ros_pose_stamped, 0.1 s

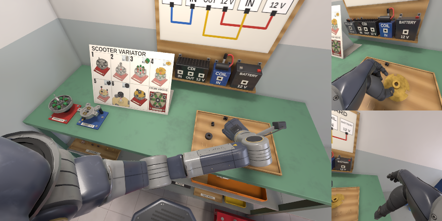R 338 -410 1130, 46 15 -87, 81 -46 36, 96, tips 15 -12 123, 21 106 124, 4 106 125, -13 107 122, -28 104 102. L 508 -181 867, 36 -40 -84, -74 -67 0, 24, tips 16 -20 124, 15 -74 125, 7 -44 74, -10 -40 66, -21 -39 60. Base. Head 18 52. Camera 104 20 1422, 59 19 -78, 31 -95 0
right_pose: {position: {x: 0.3384, y: -0.4103, z: 1.1297}, orientation: {x: 0.819, y: 0.516, z: 0.244, w: 0.064}}
right_gripper: {position: 0.0960}
right_thumb: {thumb_x: 0.0150, thumb_y: -0.0121, thumb_z: 0.1231}
right_index: {index_x: 0.0211, index_y: 0.1057, index_z: 0.1242}
right_middle: {middle_x: 0.0040, middle_y: 0.1063, middle_z: 0.1253}
right_ring: {ring_x: -0.0125, ring_y: 0.1067, ring_z: 0.1216}
right_little: {little_x: -0.0281, little_y: 0.1044, little_z: 0.1022}
left_pose: {position: {x: 0.5078, y: -0.1814, z: 0.8668}, orientation: {x: 0.878, y: -0.388, z: 0.256, w: 0.112}}
left_gripper: {position: 0.0236}
left_thumb: {thumb_x: 0.0155, thumb_y: -0.0202, thumb_z: 0.1240}
left_index: {index_x: 0.0153, index_y: -0.0739, index_z: 0.1255}
left_middle: {middle_x: 0.0065, middle_y: -0.0437, middle_z: 0.0738}
left_ring: {ring_x: -0.0097, ring_y: -0.0404, ring_z: 0.0661}
left_little: {little_x: -0.0214, little_y: -0.0387, little_z: 0.0599}
base: {forward: 0.0000, left: 0.0000, turn_left: 0.000}
head: {pan: 0.315, tilt: 0.900}

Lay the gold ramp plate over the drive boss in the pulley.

right_pose: {position: {x: 0.3384, y: -0.4098, z: 1.1299}, orientation: {x: 0.818, y: 0.516, z: 0.243, w: 0.064}}
left_pose: {position: {x: 0.5103, y: -0.1873, z: 0.8610}, orientation: {x: 0.874, y: -0.394, z: 0.258, w: 0.117}}
left_gripper: {position: 0.0235}
left_thumb: {thumb_x: 0.0156, thumb_y: -0.0202, thumb_z: 0.1240}
left_middle: {middle_x: 0.0065, middle_y: -0.0438, middle_z: 0.0740}
left_little: {little_x: -0.0212, little_y: -0.0387, little_z: 0.0599}
head: {pan: 0.313, tilt: 0.899}
